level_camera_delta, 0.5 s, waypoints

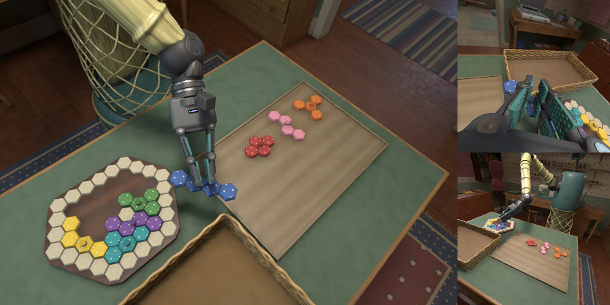R -13 494 251, 21 51 -83, -97 0 -24, 13. Camera 676, 6 85 52, 100 -7 0

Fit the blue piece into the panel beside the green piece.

R357506524501430500496
